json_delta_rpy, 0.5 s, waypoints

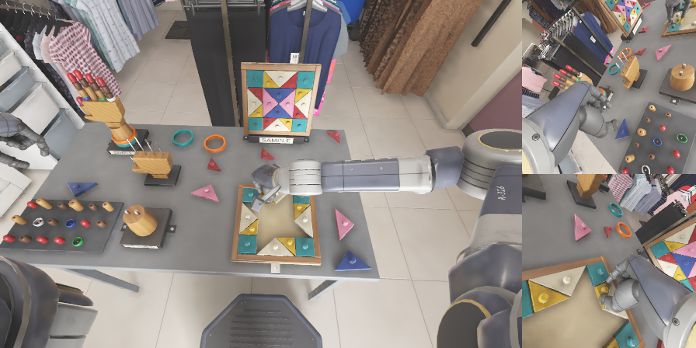R 439 7 35, 0 0 -100, 77 63 0, 15, tips 15 26 124, 15 67 125, 6 44 67, -9 41 60, -22 40 55. L 411 528 221, 0 0 -100, -82 58 0, 14, tips 15 -27 124, 15 -68 125, 7 -44 74, -10 -40 66, -21 -39 59. Base. Head 2 55. Camera 105 4 617, 57 2 -82, 3 -100 0

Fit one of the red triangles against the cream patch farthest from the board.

{"right": {"position": {"x": 30.0, "y": 1.0, "z": 40.0}, "rotation": {"roll": 0.0, "pitch": -0.1, "yaw": -0.5}, "grip": 0.14, "thumb": {"thumb_x": 0.0, "thumb_y": 0.5, "thumb_z": 0.0}, "index": {"index_x": -0.4, "index_y": 0.5, "index_z": -0.1}, "middle": {"middle_x": -0.1, "middle_y": 0.0, "middle_z": 4.8}, "ring": {"ring_x": 0.0, "ring_y": -0.2, "ring_z": 5.5}, "little": {"little_x": 0.9, "little_y": -0.7, "little_z": 4.5}}, "left": {"position": {"x": 0.2, "y": 0.2, "z": -0.3}, "thumb": {"thumb_x": -0.2, "thumb_y": 0.2, "thumb_z": 0.0}, "index": {"index_x": -0.1, "index_y": 0.3, "index_z": 0.0}, "middle": {"middle_x": -0.1, "middle_y": -0.2, "middle_z": -0.4}, "ring": {"ring_x": -0.1, "ring_y": 0.1, "ring_z": 0.0}, "little": {"little_x": -0.4, "little_y": -0.2, "little_z": -0.9}}, "base": {"forward": 0.0, "left": 0.4, "turn_left": 0.0}}
